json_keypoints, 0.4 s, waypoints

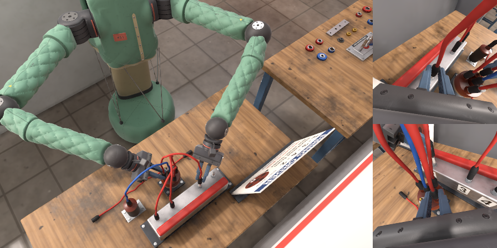R 920 -102 152, 37 67 -64, 88 -48 0, 17. L 999 34 165, 55 -54 -64, -70 -71 0, 17. Base. Camera 1352 -178 1242, -48 20 -85, 39 92 0
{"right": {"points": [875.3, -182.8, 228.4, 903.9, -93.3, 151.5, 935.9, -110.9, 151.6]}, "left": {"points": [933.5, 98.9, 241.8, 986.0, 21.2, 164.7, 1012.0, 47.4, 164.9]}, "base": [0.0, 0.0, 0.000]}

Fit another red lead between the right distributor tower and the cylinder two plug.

{"right": {"points": [875.3, -182.8, 212.3, 911.4, -97.4, 135.4, 928.9, -107.1, 135.5]}, "left": {"points": [933.3, 99.1, 213.2, 991.8, 27.5, 136.0, 1005.8, 41.7, 136.1]}, "base": [0.0, 0.0, 0.001]}
